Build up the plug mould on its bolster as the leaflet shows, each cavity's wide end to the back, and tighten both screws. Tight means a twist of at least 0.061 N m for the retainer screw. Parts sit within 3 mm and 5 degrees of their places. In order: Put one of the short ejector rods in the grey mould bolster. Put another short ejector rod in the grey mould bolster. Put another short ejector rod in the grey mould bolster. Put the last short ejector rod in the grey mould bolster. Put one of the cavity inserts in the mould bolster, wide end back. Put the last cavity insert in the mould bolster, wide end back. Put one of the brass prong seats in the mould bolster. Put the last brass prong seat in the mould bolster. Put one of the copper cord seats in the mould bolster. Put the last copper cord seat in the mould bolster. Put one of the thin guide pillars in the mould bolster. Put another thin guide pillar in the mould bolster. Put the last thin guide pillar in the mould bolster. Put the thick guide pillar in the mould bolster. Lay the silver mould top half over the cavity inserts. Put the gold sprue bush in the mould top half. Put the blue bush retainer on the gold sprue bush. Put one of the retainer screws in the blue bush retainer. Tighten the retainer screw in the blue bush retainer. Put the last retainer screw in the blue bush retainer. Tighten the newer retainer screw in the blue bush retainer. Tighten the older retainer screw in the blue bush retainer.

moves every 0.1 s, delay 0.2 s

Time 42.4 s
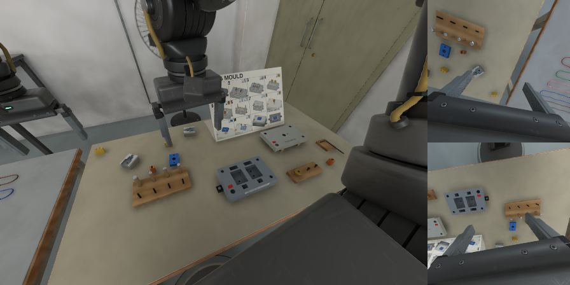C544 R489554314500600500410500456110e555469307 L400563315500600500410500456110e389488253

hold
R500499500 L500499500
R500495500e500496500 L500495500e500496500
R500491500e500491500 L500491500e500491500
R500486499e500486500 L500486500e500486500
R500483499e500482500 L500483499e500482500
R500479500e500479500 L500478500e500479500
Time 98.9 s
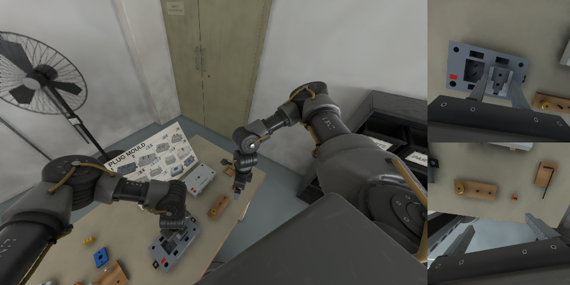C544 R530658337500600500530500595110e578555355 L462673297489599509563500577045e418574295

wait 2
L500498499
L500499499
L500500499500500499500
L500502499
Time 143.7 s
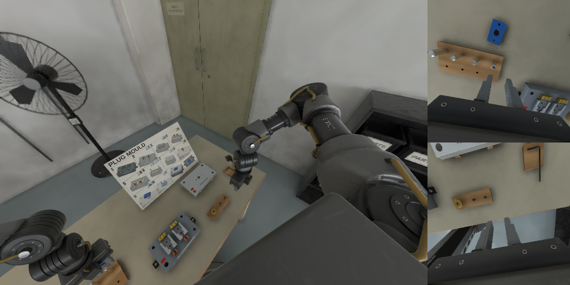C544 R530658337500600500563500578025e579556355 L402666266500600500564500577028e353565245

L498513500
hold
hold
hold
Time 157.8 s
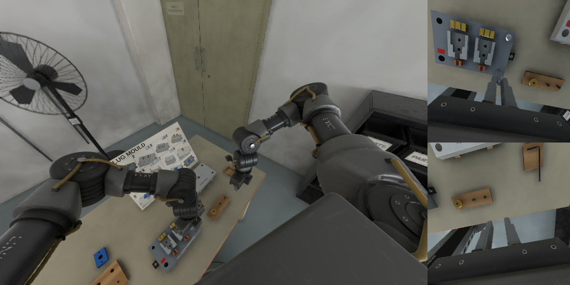C544 R530658337500600500563500578025e578556355 L478668299500600500564500577011e423573297

L500505500
L500505499
L500505499
L500505500
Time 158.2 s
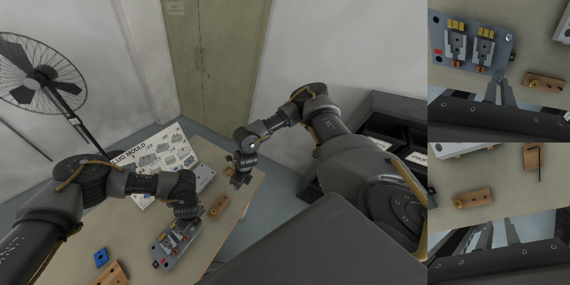C544 R530658337500600500563500578025e578556355 L478670299500600500563500577011e424574296

L500505500
L500505499e502501500
L500505499
L500505500
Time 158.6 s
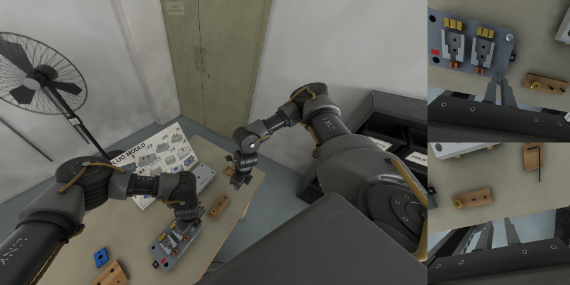C544 R530658337500600500563500578025e578556355 L478672299500600500564500577011e424576296

L500505500
L500505500
L500505500
L500505500
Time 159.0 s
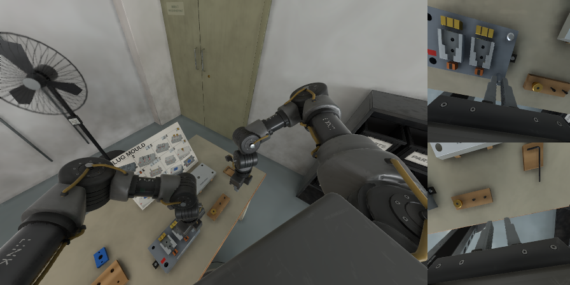C544 R530658337500600500563500578025e578556354 L478675299500600500563500577011e425577296

L500504500
hold
hold
L500501499500500500510
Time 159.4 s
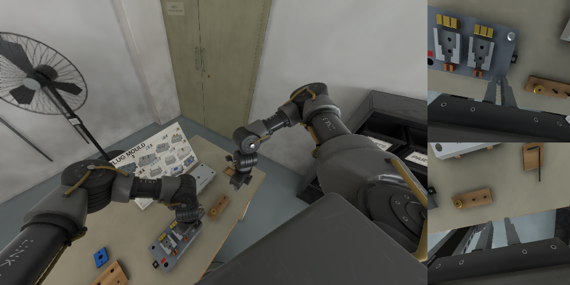C544 R530658337500600500563500578025e578556355 L478676299500600500564500577011e425578296

hold
hold
hold
L500498500
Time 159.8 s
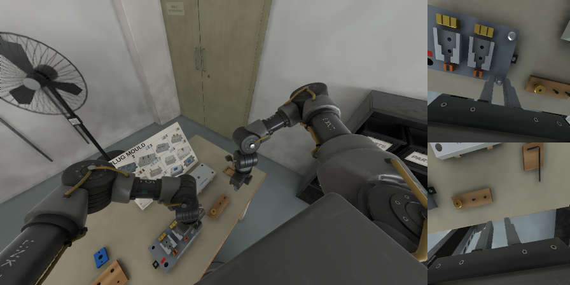C544 R530658337500600500563500578025e578556354 L478677299500600500564500577021e425578295

L499490500
L498481499
L493476496
L484477491500500500507
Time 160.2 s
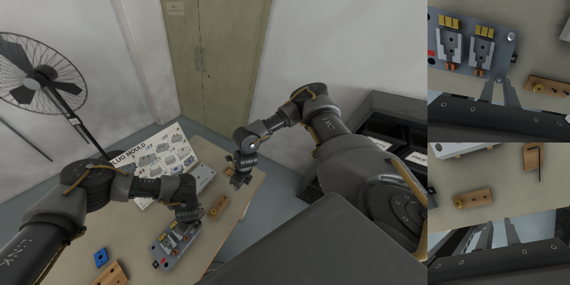C544 R530658337500600500563500578025e578556354 L478673298500600500563500577021e424576296

L469485482
L454493474
L444497468e447495483
L439498465e443492478
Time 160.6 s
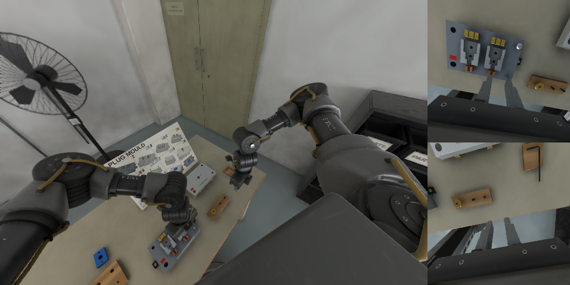C544 R530658337500600500563500578025e578556354 L466666292500600500563500577028e411571294

L439499464
L440499465
L439499464
L439498465
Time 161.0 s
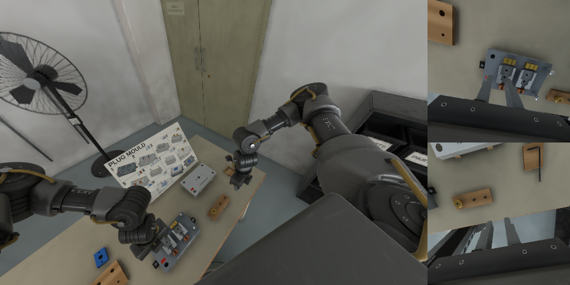C544 R530658337500600500563500578025e578556354 L441665278500600500563500577028e386569283

L439499465
L439499465e445491432
L439499464e449488424
L441498465e456494413
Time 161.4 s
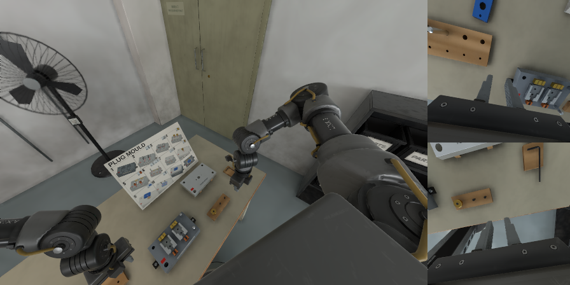C544 R530658337500600500563500578025e578556354 L415665264500600500564500577028e361567258

L443498466e466498408
L446499468e477494415
L458506475
L471513483
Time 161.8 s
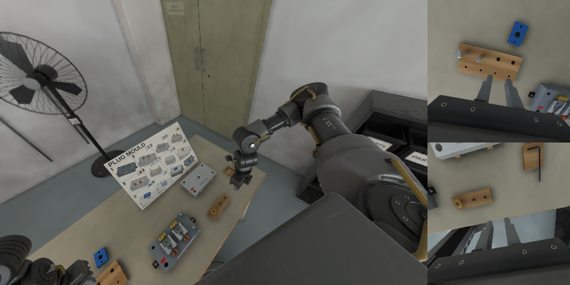C544 R530657337500600500563500578025e579556355 L392664250501600500563500577028e346564223

L486517493
L495516499
L499510500
hold
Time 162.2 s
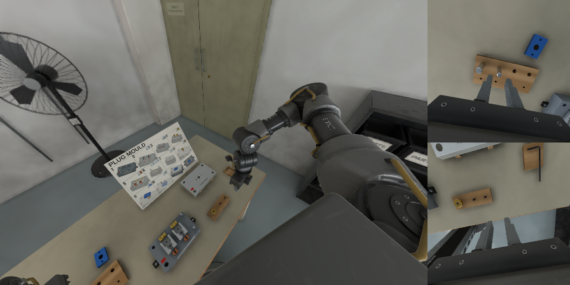C544 R530658337500600500563500578025e578556355 L384670246500600500564500577028e345566212

hold
hold
hold
hold
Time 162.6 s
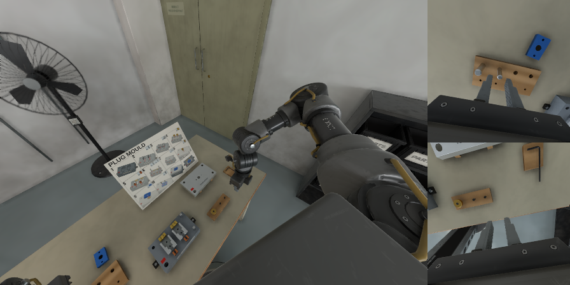C544 R530658337500600500563500578025e578556355 L384671246500600500564500577028e345567212

hold
L500507502
L500514503
L500516502
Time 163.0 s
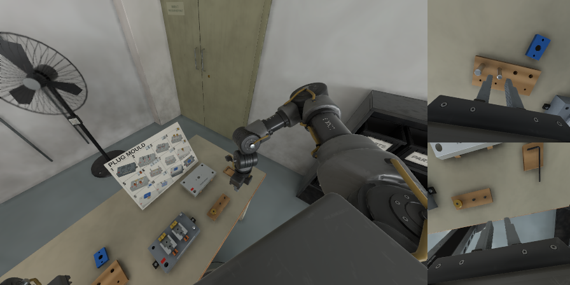C544 R530658337500600500563500578025e578556355 L383672246500600500563500577028e345567213

L500513501500500501472
L500508500
hold
hold
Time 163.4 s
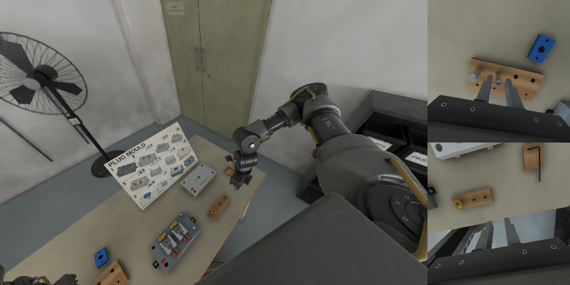C544 R530658337500600500563500578025e578556354 L384678246499600500564501577016e346571215

hold
hold
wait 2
L500492500
L501485500
